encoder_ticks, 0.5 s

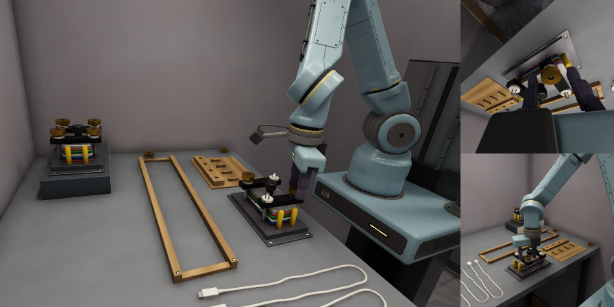R joints 30 29 51 131 -50 43 -118, 418 70 87, -1 0 -100, 38 92 0, 43. Torso joints 515. Camera 769 461 318, -42 -84 -34, -91 41 11
2388,2374,2631,3538,1482,2537,701,43,515

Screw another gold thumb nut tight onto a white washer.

2413,2409,2681,3521,1421,2577,456,18,515
